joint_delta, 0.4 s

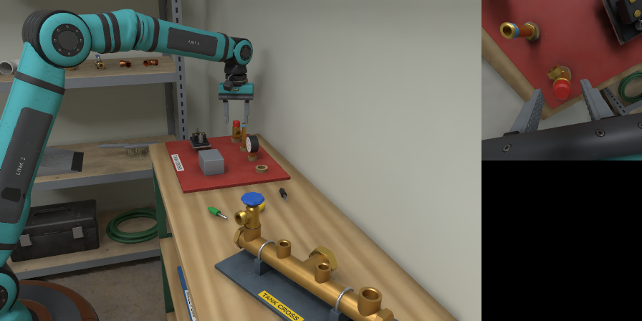R joints -38 22 81 0 77 -43, 707 496 85, 0 0 -100, -99 16 0, 54. Camera 581 -829 494, 10 92 -39, 99 -11 0

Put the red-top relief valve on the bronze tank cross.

R500501508500490500500
